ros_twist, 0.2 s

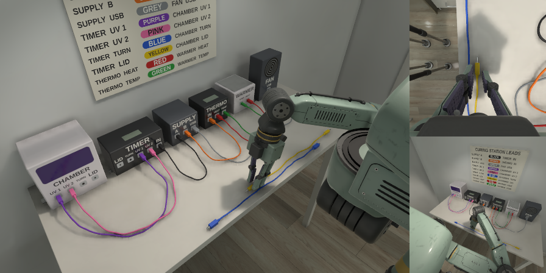R 500 -56 28, 0 21 -98, 100 0 0, 18. Base. Camera 156 394 647, 61 -48 -63, -63 -77 -3

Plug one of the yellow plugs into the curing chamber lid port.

twist: {linear: {x: 0.046, y: 0.000, z: -0.005}, angular: {x: 0.00, y: 0.00, z: 0.00}}
gripper: {position: 0.018}
cmd_vel: {linear: {x: 0.000, y: 0.000}, angular: {z: 0.00}}
